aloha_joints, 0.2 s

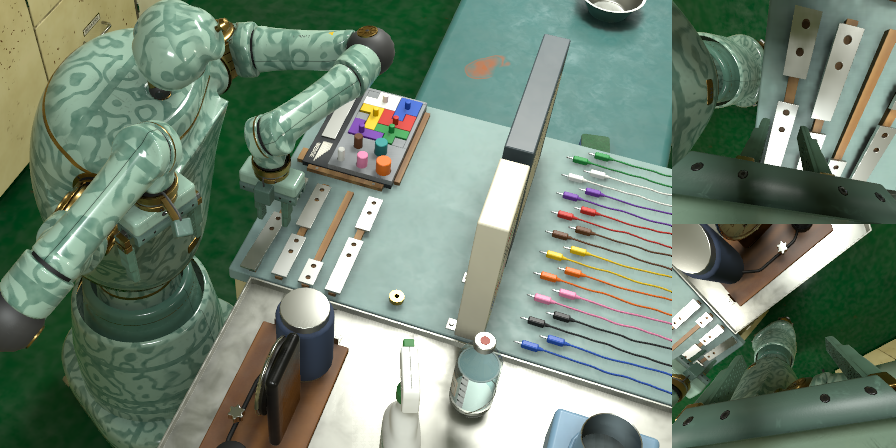R joints 169 67 -98 122 -109 162 -163, 296 -299 267, 0 0 -100, -37 -93 0, 110. L joints 116 13 -87 126 -113 108 -13, 336 9 39, 0 1 -100, 100 -3 0, 39. Torso joints 193. Base. Camera 830 -1051 1359, -22 62 -75, 93 35 2
[2.029, 0.231, -1.516, 2.196, -1.966, 1.880, -0.234, 0.36, 2.957, 1.168, -1.702, 2.128, -1.911, 2.821, -2.847, 1.00, 0.193, 0.000, 0.000, 0.000]

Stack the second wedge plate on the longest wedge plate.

[2.016, 0.233, -1.527, 2.206, -1.983, 1.865, -0.228, 0.36, 2.957, 1.168, -1.702, 2.128, -1.911, 2.821, -2.846, 1.00, 0.193, 0.000, 0.000, 0.000]
